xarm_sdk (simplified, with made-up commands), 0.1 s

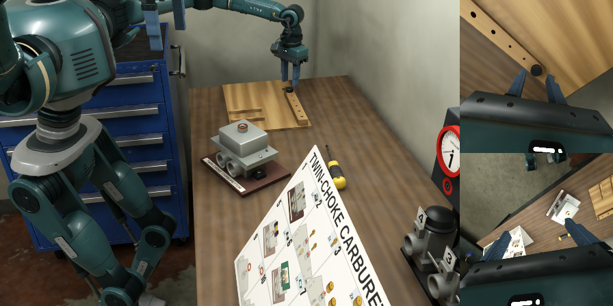R 390 -148 411, 0 0 -100, 0 100 0, 110. L 536 440 71, -1 0 -100, -78 63 1, 40. Base. Camera 738 -925 674, -25 80 -54, 96 26 -5
right.set_servo_cartesian([389.6, -147.5, 410.8, 180.0, 0.0, -180.0])
right.set_gripper_position(850)
left.set_servo_cartesian([535.7, 440.2, 70.7, 179.5, -0.1, -128.9])
left.set_gripper_position(311)
base.move(0.0, 0.0, 0.0)

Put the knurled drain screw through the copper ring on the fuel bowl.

left.set_servo_cartesian([535.4, 439.6, 67.4, 179.5, -0.1, -128.9])
base.move(0.1, -0.1, 0.0)
